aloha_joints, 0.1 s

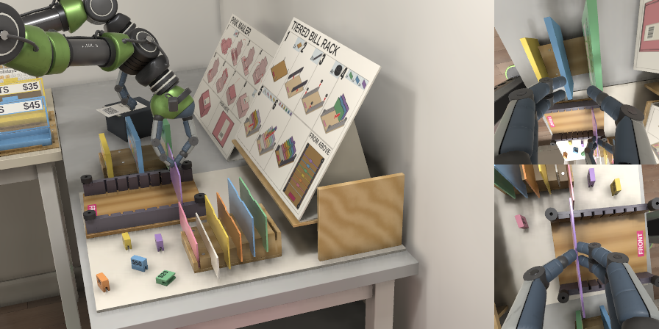R joints -35 30 48 -39 -64 -135, 572 7 110, -13 -34 -93, -99 9 10, 0, tips 0 -7 145, 12 7 146, -12 7 146. L joints 7 3 96 17 -62 154, 551 246 166, 0 -1 -100, 96 -29 0, 31, tips 0 24 145, 12 -23 146, -12 -24 147. Torso joints 805. Base. Camera 352 -1324 691, 25 88 -41, 95 -29 -5
[0.114, 0.058, 1.669, 0.296, -1.086, 2.684, 0.24, 0.000, 0.024, 0.145, 0.012, -0.023, 0.146, -0.012, -0.024, 0.147, -0.604, 0.516, 0.833, -0.680, -1.123, -2.360, 0.00, 0.000, -0.007, 0.145, 0.012, 0.007, 0.146, -0.012, 0.007, 0.146, 0.805, 0.000, 0.000, 0.000]

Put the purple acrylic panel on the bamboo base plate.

[0.114, 0.058, 1.669, 0.296, -1.086, 2.684, 0.24, 0.000, 0.025, 0.145, 0.012, -0.023, 0.146, -0.012, -0.024, 0.147, -0.604, 0.530, 0.788, -0.689, -1.101, -2.339, 0.00, 0.000, 0.011, 0.134, 0.012, -0.009, 0.138, -0.012, -0.010, 0.138, 0.805, 0.000, 0.000, 0.000]
